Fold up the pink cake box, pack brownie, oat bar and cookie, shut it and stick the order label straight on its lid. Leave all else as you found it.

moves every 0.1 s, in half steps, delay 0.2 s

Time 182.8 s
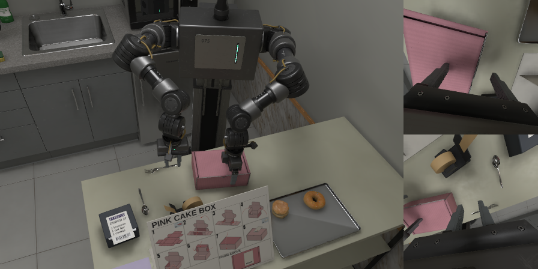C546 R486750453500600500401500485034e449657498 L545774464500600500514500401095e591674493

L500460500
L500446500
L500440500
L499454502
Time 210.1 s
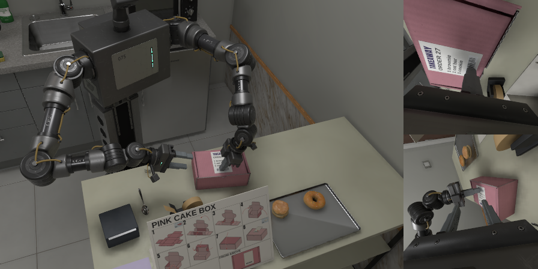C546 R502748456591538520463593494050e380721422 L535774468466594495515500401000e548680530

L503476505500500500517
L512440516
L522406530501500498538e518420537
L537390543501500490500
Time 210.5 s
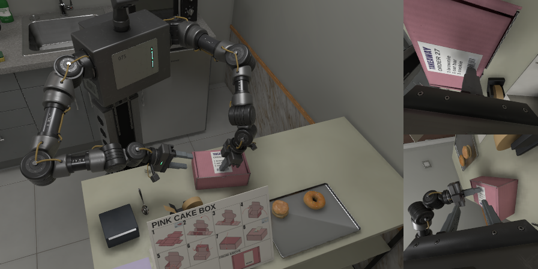C546 R502748456590538520463593494050e380721422 L536772468466594495515500401000e550677532

L546392547503500484540
L551400547503500482527
L550410542503500482500
L535438529503500489500e501456525
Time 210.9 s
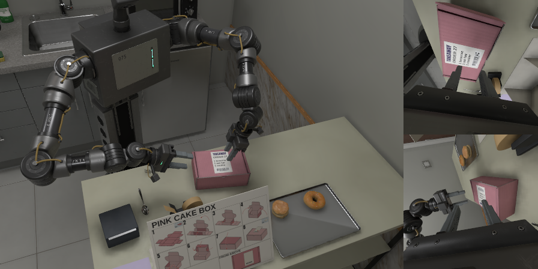C546 R502748457591538520463593494050e380721422 L543752476472596495515499401055e552659541

L520466516502500492500e501484511
L507490506
hold
hold
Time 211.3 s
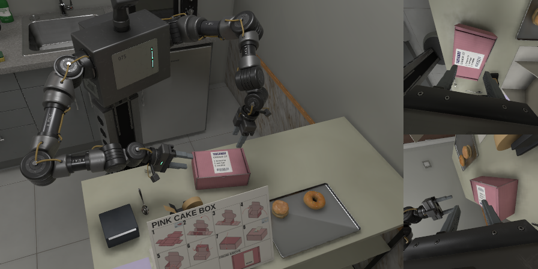C546 R502748456591538520463593494050e380722422 L549741481480598497515500401060e553654544

hold
hold
hold
hold
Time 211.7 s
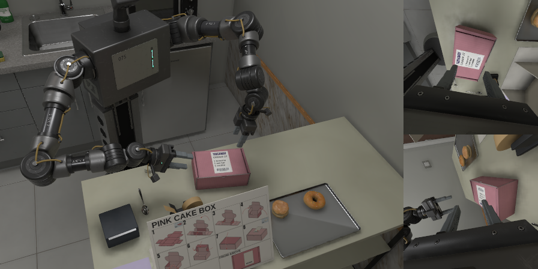C546 R502748456591538520463593494050e380722422 L549741481480598497515500401060e553654544

hold
hold
hold
hold
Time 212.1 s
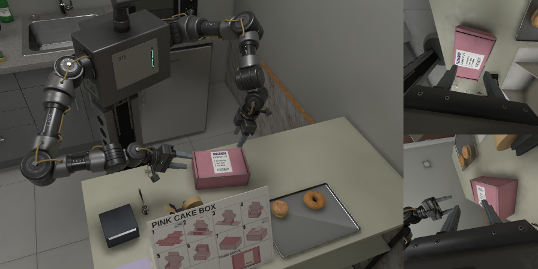C546 R502748456590538520463593494050e380722422 L549741481480598497515500401060e553654544

hold
hold
hold
hold
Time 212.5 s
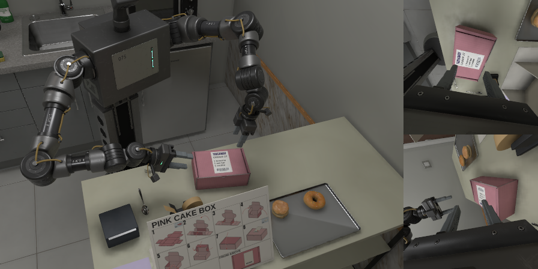C546 R502748456590538520463593494050e380722422 L549741481480598497515500401060e553654544

done
